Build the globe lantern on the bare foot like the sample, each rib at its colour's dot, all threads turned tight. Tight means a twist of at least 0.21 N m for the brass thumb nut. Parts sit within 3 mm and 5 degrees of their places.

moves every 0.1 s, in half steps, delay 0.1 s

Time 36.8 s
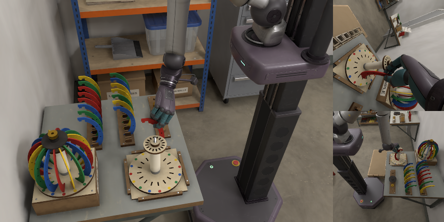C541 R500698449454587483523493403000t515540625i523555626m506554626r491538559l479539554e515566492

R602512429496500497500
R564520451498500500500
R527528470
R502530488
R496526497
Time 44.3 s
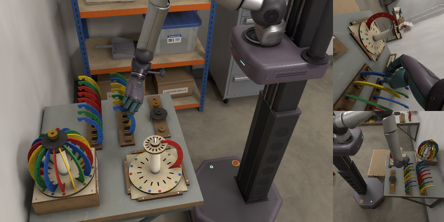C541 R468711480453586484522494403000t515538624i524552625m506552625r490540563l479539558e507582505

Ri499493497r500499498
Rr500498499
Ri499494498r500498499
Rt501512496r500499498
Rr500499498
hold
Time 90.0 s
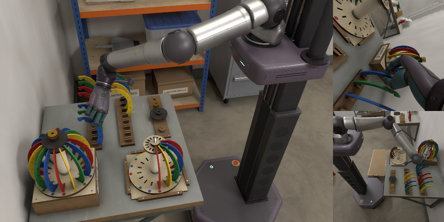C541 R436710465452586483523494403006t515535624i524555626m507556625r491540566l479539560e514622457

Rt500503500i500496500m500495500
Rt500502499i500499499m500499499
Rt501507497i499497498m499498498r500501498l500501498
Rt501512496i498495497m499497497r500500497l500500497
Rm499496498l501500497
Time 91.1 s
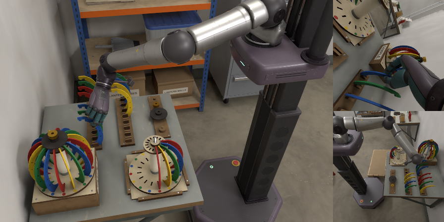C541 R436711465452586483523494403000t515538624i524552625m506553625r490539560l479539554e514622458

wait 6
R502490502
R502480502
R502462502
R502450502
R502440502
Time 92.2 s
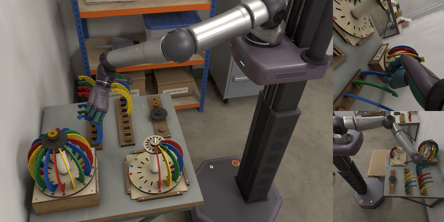C541 R436708465452586483523493403000t515538624i524552625m506553625r490538559l479539554e514620457

R508438501
R536450503500504500500
R568468502500512500500e537466443
R594484480500534500500e571456410
R605492451500556500500e602448386
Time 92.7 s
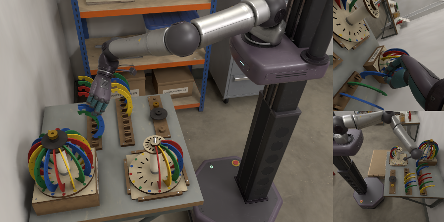C541 R441697465452586484521494402000t515538624i524552625m506553625r490538559l479539554e517612451

R594498429500572500500
R581502421500578498500
R564504423500580498500
R558504424500580498500e637450426
R554504427500580498500e637460438
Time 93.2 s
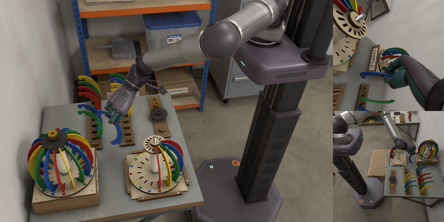C541 R459697452450586509472493404000t515538624i524552625m506553625r490538559l479539554e542599429

R551504429500580500500
R551504429500580500500
R549502429500580500500
R550502427500580500500
R550502425500580500500
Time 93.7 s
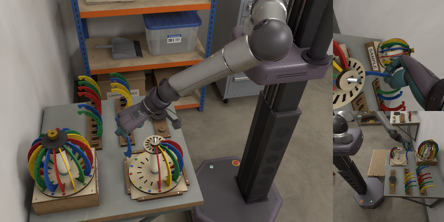C541 R471698438465587535423494437000t515538624i524552625m506553625r490538559l479539554e569593418

R553504421500580500500
R553504417500578500500
R558506412500576500500e531550493
R561506416500570500500e507546495
R554514441500552500500e501544496
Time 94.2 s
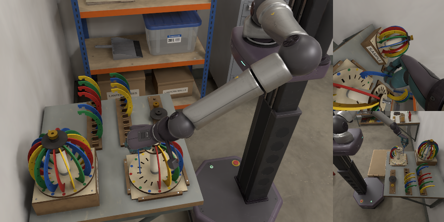C541 R483699421490587548401494491000t515538624i524552625m506553625r490538559l479539554e585602414

R538522474502532500500e498536498
R523528497502516500500e497528495
R511526506e496524499
R503520507
R501514504
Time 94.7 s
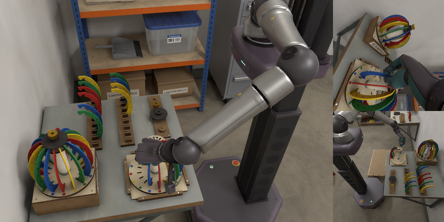C541 R491704413503587550401494516000t515538624i524552625m506553625r490538559l479539554e585609414

hold
hold
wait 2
R499500504
R499502504502502498500
R499506504
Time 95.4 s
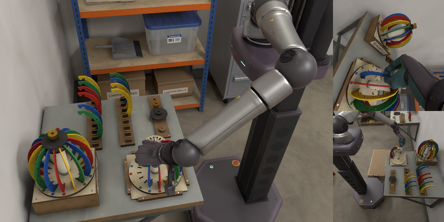C541 R491706413503587550401494516000t515538624i524552625m506553625r490538559l479539554e585610414

R500508502
R502508500
R502506502
R504506503
R502508502
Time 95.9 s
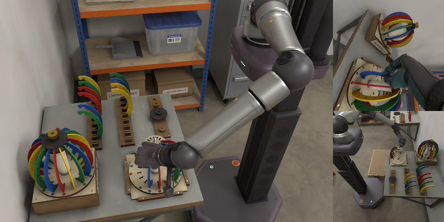C541 R491708414504586551402495517000t515538624i524552625m506553625r490538559l479539554e584612414

R502508502
R502508502
R502508502500500502500
R502508502
hold
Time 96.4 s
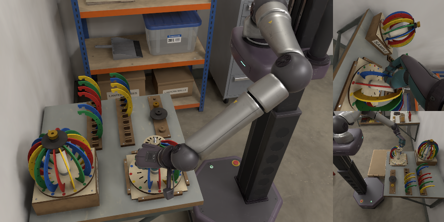C541 R491710414504586551402494517000t515538624i524552625m506553625r490538559l479539554e583614414

hold
R502498502
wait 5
R502498502t501505499i499497499m500498499
R502496502t499500500i500499500m500499500
Rt500498500i500502500m500502500
R502492498t500496500i500504500m500504500
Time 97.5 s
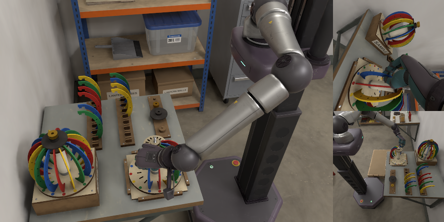C541 R491710414503586551402494517001t515536624i524553626m506553625r490538559l479539554e584614414

R498470484500496500500t500493500i501512501m500510500r500500502l500500501
R488448472500490500500i500509500r500501503l500500502
R464438495500472500500t500498500r500500503
R442448534500452500500r500502504l500500502
R430468572500436500500
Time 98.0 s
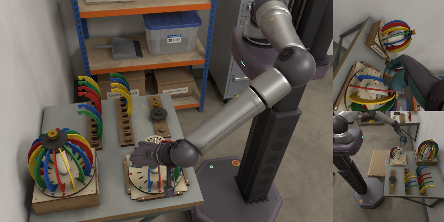C541 R487702411499586551400494507018t515530624i524563625m506563625r490538562l479539556e584609414

R433486591500426500500r500502503l500500502
R439496594500424500500
R445500593498422500500l501500502
R448502587498424502500
R450504585498424502500
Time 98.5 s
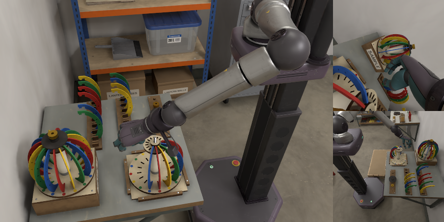C541 R472700429473586543411495455017t515531624i524563625m506563625r490540566l479539559e577598416

R451502583498424502500l500500501
R451502583498422500500t500499500e372510541
R451502583498422500500
R448504587500424498500
R446504589500424498500
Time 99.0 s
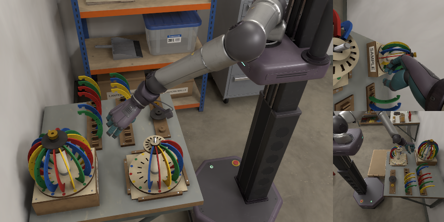C541 R460700445453586521450494414018t515530624i524563625m506563625r490540566l479539560e553597423

R441502594498424498500e363558590
R434502601498424500500e366570605
R429504608498426500500
R429508604500434500500
R437514595500446498500
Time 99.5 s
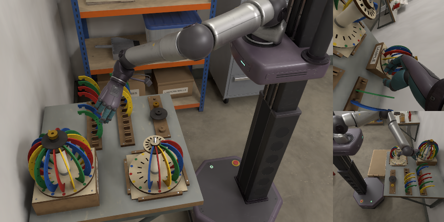C541 R446701465450586493504494400018t515530624i524563625m506563625r490540566l479539560e525609442

R451520565500466500500
R468524538
R482522513
R489516504
R496510501
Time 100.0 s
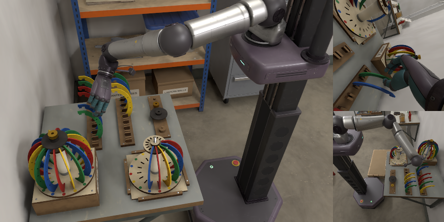C541 R437706475452586483523494403018t515530624i524563625m506563625r490540566l479539560e512618461

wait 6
R502498500
hold
hold
R498510500498502498500t500504500i500495500m500495500
R492520499
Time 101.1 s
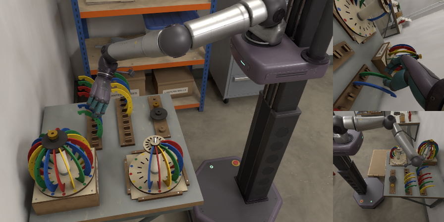C541 R437707475452586484523494403018t515530624i524563625m506563625r490540566l479539560e512619462

R490524498t500504500i500495500m500495500
R492518499t500504500i500495500m500495500
Ri500495500m500495500
R500502500t500504500i500495500m500495500
Rt500504500i500495500m500495500
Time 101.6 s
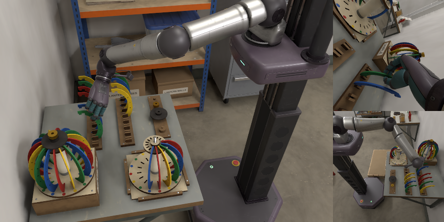C541 R435711474453587483522493403004t515536624i524555626m507555625r490540566l479539560e511622464

Rt501500500i499498500m500499500
Rt501505498i499497498m499498498r500500499l500500499
Rt501510496i498496497m499496497r500500497l500500497
Rt501513495i499495497m499495497l501500497
Rt501512496r500500497
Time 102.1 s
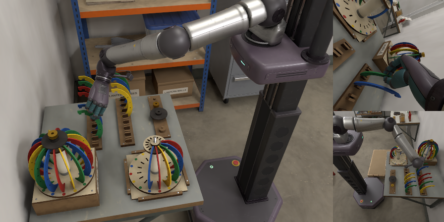C541 R435711474453587483522493403000t515537624i524553625m506553625r490540565l479539558e511622464

Rr500500497l501501497
Rr499499498
Rr499498499
Rr500498499
Rr500499498
Rr500499498
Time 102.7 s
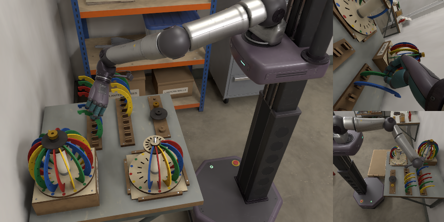C541 R435711474453587483522493403000t515538624i524553625m506553625r490539561l479540554e511622464

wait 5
R502490502
R502480502
R502462502
R502450500
R502440500e504472484
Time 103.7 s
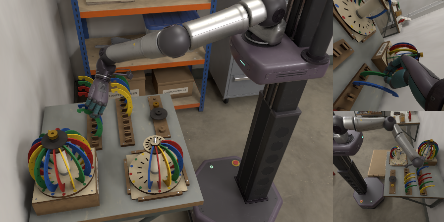C541 R435708474453587483522493403000t515538624i524553625m506553625r490538559l479540554e511620464

R505438497500502500500
R519450479500514500500
R538464453500530500500
R555484432500550500500
R563496421500566500500
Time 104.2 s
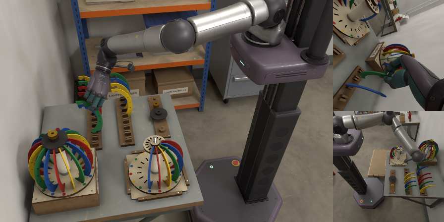C541 R437697471452587487515493401000t515538624i524553625m506553625r490538559l479540554e515612455

R565502421500576498500e611446384
R560502426500580498500e620452393
R555502432502582498500
R550502435502582500500
R550504439500582500500
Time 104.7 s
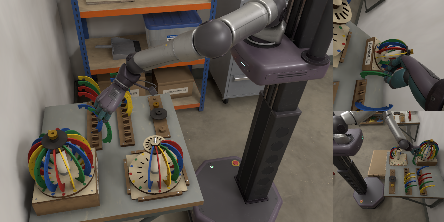C541 R449697455453587514462494408000t515538624i524553625m506553625r490538559l479540554e537600432

R548502441500582500500
R544502440500582500500
R542502440500582500500
R542502438500582500500
R542500440500582500500
